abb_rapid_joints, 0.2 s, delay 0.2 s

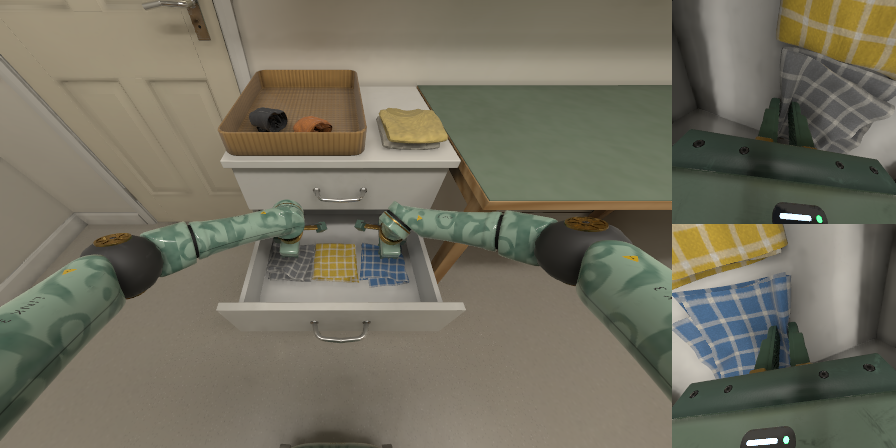R joints 93 22 -104 70 -134 64 -45, 670 -146 512, 26 1 -97, 97 -2 26, 13. L joints 86 18 -92 66 75 -78 -10, 672 135 512, 26 10 -96, -97 2 -25, 14. Torso joints 89. Base. Head 0 50. Camera 273 0 1109, 64 0 -77, 0 -100 0
T_ROB_R: MoveAbsJ [92.8,22.2,-104.5,69.9,-133.7,63.6,-45.2], vmax, fine, tool0;
T_ROB_R: g_MoveTo 13.1;
T_ROB_L: MoveAbsJ [86.2,17.7,-92.4,65.9,75.1,-78.5,-9.6], vmax, fine, tool0;
T_ROB_L: g_MoveTo 13.6;
Set_torso [89.0];
Set_base [0.0,0.0,0.0];
Set_head [0.0,50.1];

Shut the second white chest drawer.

T_ROB_R: MoveAbsJ [92.7,22.4,-104.5,70.6,-135.7,62.7,-43.3], vmax, fine, tool0;
T_ROB_R: g_MoveTo 26.8;
T_ROB_L: MoveAbsJ [86.2,17.9,-92.5,66.3,73.2,-77.6,-8.8], vmax, fine, tool0;
T_ROB_L: g_MoveTo 26.7;
Set_base [0.0,0.1,0.0];
